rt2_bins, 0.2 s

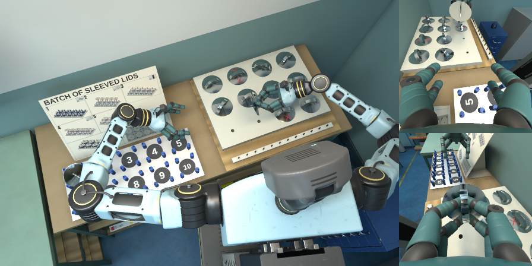R 455 -47 1002, -1 88 -48, 100 2 1, 0, tips 18 -6 129, 19 3 129, -19 6 130, -19 -4 129. L 409 248 992, 5 -84 -53, -100 -8 5, 89, tips 19 52 131, 19 -52 131, -19 -53 131, -19 52 131. Base. Camera -45 227 2057, 36 -3 -93, -10 -100 0

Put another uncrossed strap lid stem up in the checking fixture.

0 130 130 136 154 129 127 255 128 128 128 128 128 128 128 128 128 128 128 128 140 87 136 105 125 125 51 128 128 128 128 128 128 128 128 128 128 128 128 128 128 128
